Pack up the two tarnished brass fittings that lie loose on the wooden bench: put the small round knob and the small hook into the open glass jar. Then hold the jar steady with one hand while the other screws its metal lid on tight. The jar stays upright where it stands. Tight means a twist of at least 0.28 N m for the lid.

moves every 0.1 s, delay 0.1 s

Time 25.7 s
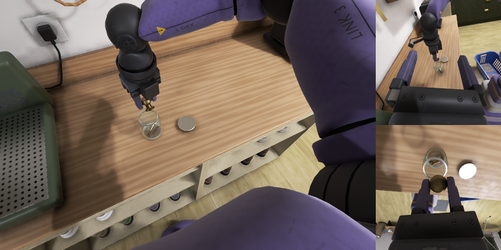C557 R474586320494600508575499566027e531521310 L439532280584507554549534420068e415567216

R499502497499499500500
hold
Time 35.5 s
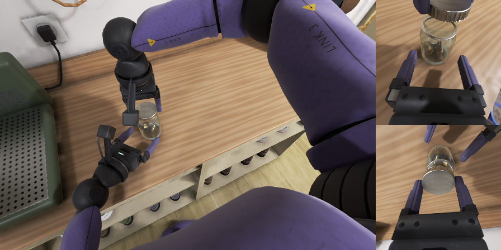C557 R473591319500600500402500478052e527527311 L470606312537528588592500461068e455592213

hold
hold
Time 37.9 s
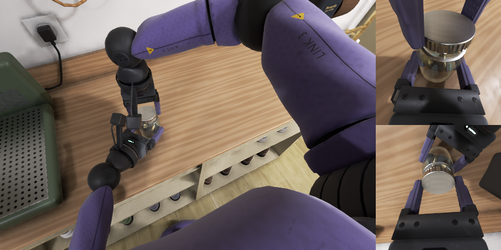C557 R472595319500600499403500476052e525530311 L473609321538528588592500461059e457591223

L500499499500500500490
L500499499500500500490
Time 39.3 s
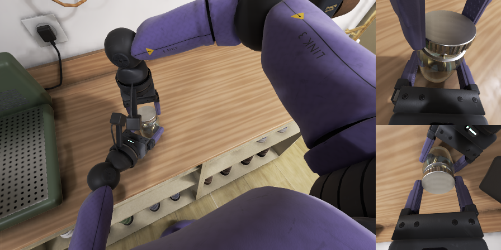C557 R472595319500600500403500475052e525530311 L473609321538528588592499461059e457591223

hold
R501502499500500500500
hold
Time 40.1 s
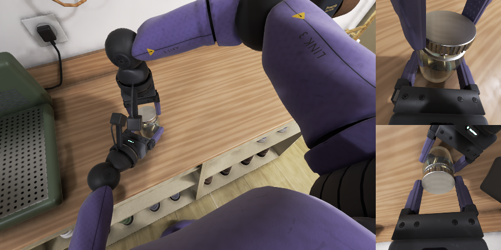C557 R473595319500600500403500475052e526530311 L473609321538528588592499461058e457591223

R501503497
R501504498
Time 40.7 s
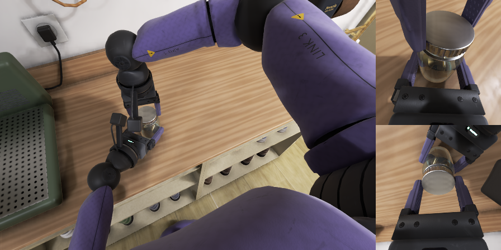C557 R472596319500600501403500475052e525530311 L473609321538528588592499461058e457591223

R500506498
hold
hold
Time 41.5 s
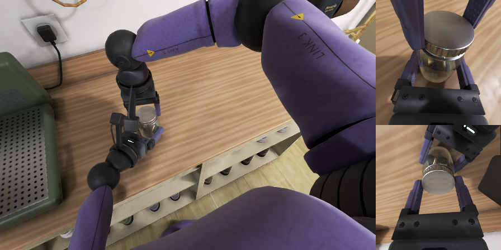C557 R472596319500600501400500496052e525530311 L473609321538528588592499461058e456591223

R501502498499553500500
R500502498500554500500
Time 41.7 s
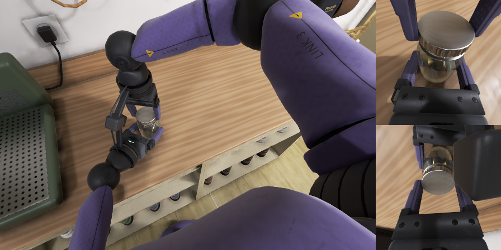C557 R472596319500600500406500534052e525529311 L473610321537528588592499461058e457591223

R500502498500554500500
R500502498500554501500
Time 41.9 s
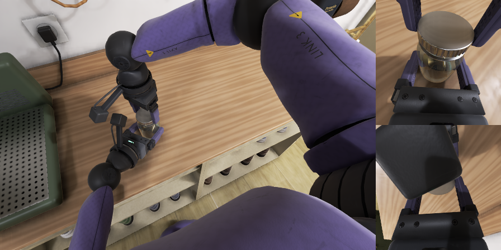C557 R472596319500600500421500561052e524529311 L473610321537528589592499461058e457591223

R500502498500555501500
R500502498500554500500e497497499
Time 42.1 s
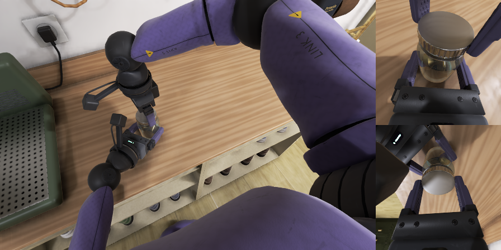C557 R472596319500600500461500592052e524529311 L473610321537528589592499461058e457591223

R500502499500554500500
R500502499500554500500
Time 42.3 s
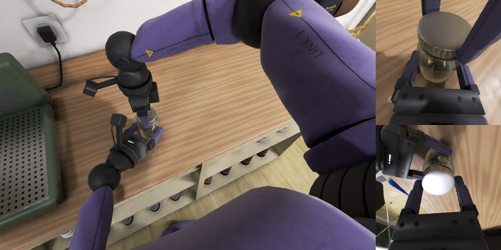C557 R472596319500600500501500600052e524528310 L473610321537528589592499462058e457592223

R500502499500554500500
R500502499500554500500
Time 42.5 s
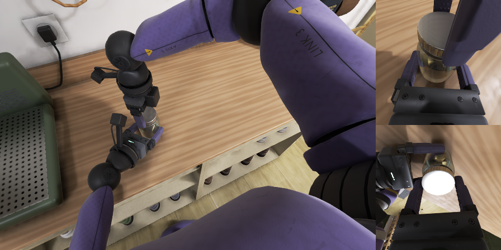C557 R473596319500600500531500595052e524528310 L473610321537528589592499461058e457591223

R500502499501554500500
R500502499501554500500e497496500
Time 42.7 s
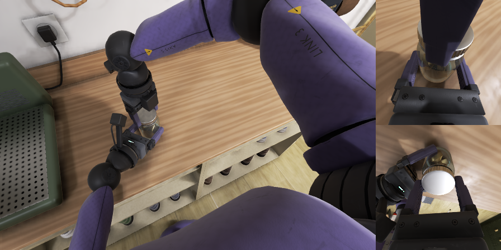C557 R472596319500600499566500575052e524527310 L473610321537528589592499461058e457591223

R500502499500554500500
R500502499500554500500
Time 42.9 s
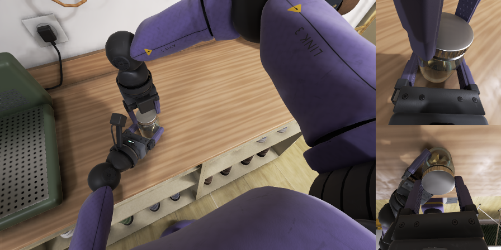C557 R472596319500600500591500542052e523526310 L473609321537528589592499461058e457591223

R501502499501555500500
R501502499500555500500
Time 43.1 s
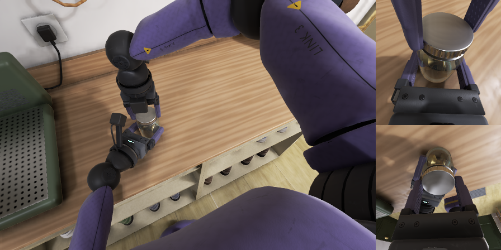C557 R472596319500600500600500503052e523525310 L473609321537528589592499461058e457592223

R501502499500553500500
R501502499500549499500e493497498
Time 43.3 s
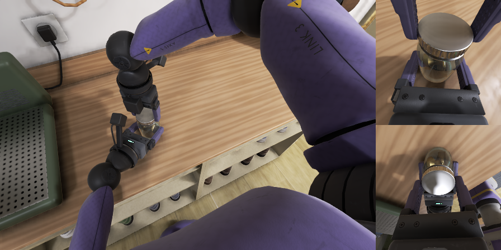C557 R472596319499600500588500453052e523524310 L473609321537528589592499461058e457592223

R501502499500545499500
R501502499500538499500
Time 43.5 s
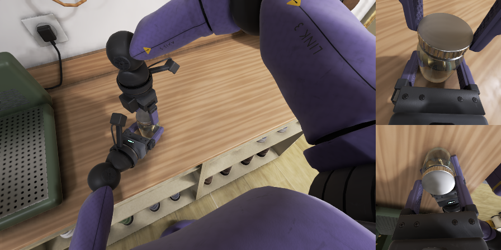C557 R472596319500600500566500425052e522523309 L473609321537528589592499461058e457592223

R501502499500531500500
R501502499500525500500
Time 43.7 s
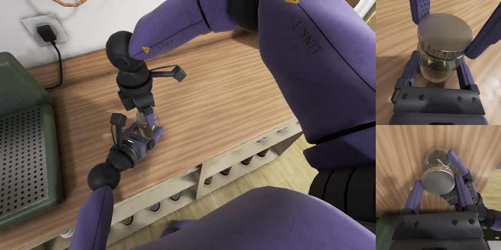C557 R472596319500600500549500413052e521522309 L473609321538528588592499461058e457591223

R501502498500520499500
R501502498500515499500
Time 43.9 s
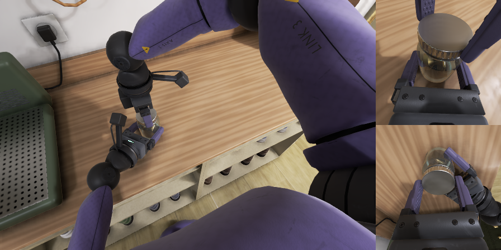C557 R472596319500600500530500405052e521522309 L473609321538528588592499460058e456591223

R501502498500511500500
hold
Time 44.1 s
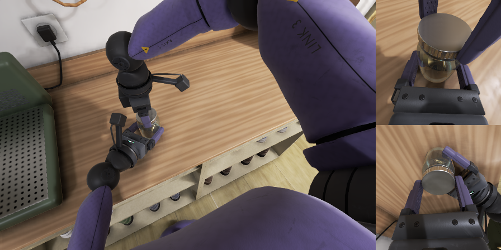C557 R472596319500600500523500403052e521522309 L473609321538528588592499460058e456591223

R500502499500505500500
hold
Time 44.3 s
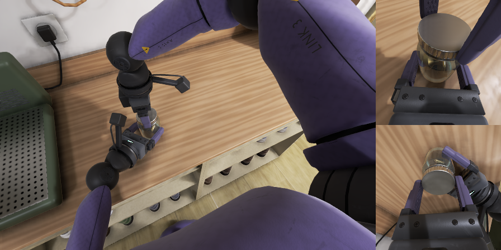C557 R473596319500600500521500402052e521521309 L473609321540528587591499459058e456591223

hold
R501500498500502500516 L500499499500498500510
R501499498500500500500 L500499498500499500500
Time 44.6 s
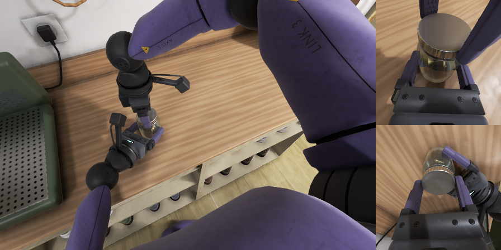C557 R473596319500600500521500402052e521521309 L473609321540528587591499459058e456591223

L500499498500499500500
R501498499 L499499497
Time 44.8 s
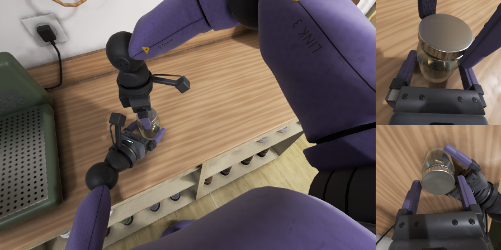C557 R473596319500600500522500402068e521521309 L473609320540528587591499458068e456591223

R501492499 L496499490
R501484498 L492499480
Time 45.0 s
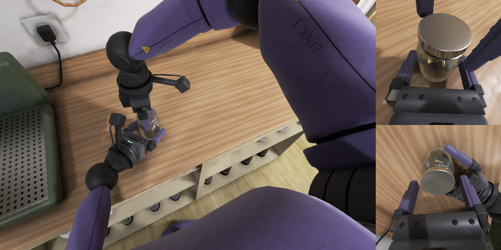C557 R473596319500600500521500402068e522521309 L473609320540528587591499459068e455592221

R502476496 L488496470
R503472495 L486491466
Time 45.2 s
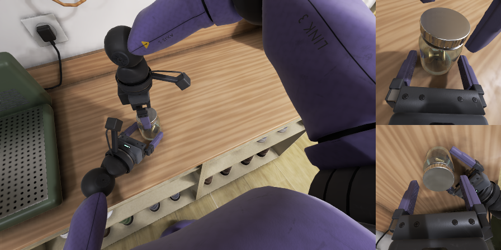C557 R473593319500600500521500402068e522519308 L472609316540528587591499459068e455592218

R504477494 L488488471
R504484495 L493488481
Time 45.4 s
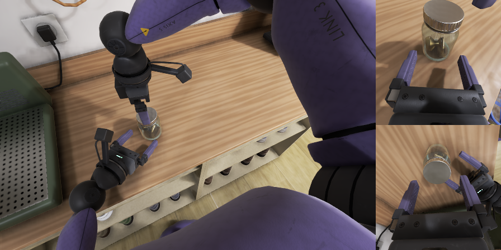C557 R474585318500600500521500402068e525514308 L468607307539528588591499459068e452591208

R503492497 L497492491
R502497499
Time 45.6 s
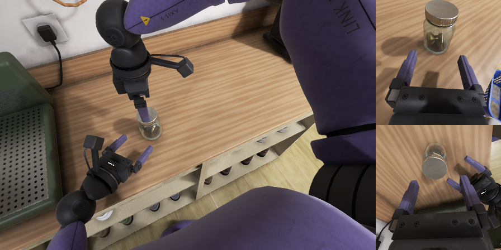C557 R474582317500600500521500402068e526513308 L466604304540528588591499459068e451591206

hold
hold
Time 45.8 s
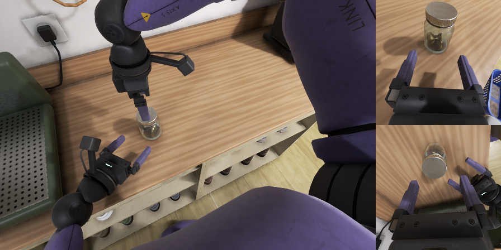C557 R475582317500600500521500402068e526513308 L466604304540528587591499459068e451591206

hold
hold
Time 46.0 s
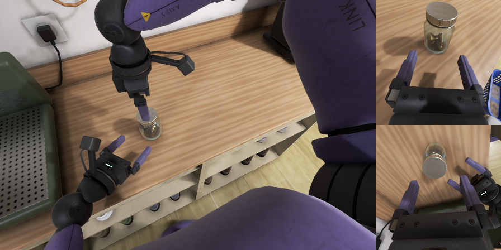C557 R475582317500600500521500402068e526513308 L466604304540528588591499459068e451591206

hold
hold
